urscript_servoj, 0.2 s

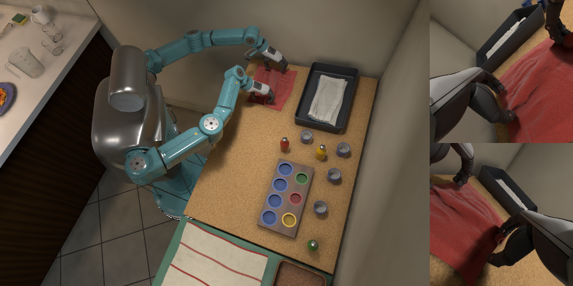R joints 91 -22 -88 47 41 -85 91, 591 135 842, 1 4 -100, 95 -33 0, 55, tips 15 11 124, 21 83 125, 5 80 125. L joints 77 41 -59 68 69 -58 -6, 684 297 842, 2 3 -100, -90 43 0, 55, tips 15 -12 124, 21 -82 125, 4 -82 125. Torso joints 213. Base. Camera 512 -649 1984, -14 46 -88, 97 -11 -21
servoj([1.5801, -0.3791, -1.5339, 0.8278, 0.7081, -1.4852, 1.5963]) # right
rq_move(109) # right
set_thumb([0.015, 0.011, 0.124]) # right
set_index([0.021, 0.083, 0.125]) # right
set_middle([0.005, 0.080, 0.125]) # right
servoj([1.3499, 0.7218, -1.0227, 1.1851, 1.2124, -1.0200, -0.1127]) # left
rq_move(109) # left
set_thumb([0.015, -0.012, 0.124]) # left
set_index([0.021, -0.082, 0.125]) # left
set_middle([0.004, -0.082, 0.125]) # left
set_torso([0.213])
set_base([0.000, 0.000, 0.0000])

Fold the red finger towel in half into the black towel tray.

servoj([1.5972, -0.3422, -1.5675, 0.8894, 0.7447, -1.4973, 1.6337]) # right
rq_move(111) # right
set_thumb([0.015, 0.012, 0.124]) # right
set_index([0.021, 0.082, 0.126]) # right
set_middle([0.005, 0.081, 0.125]) # right
servoj([1.3515, 0.7117, -1.0290, 1.1980, 1.1975, -1.0261, -0.0911]) # left
set_index([0.021, -0.082, 0.126]) # left
set_base([0.002, 0.001, 0.0047])
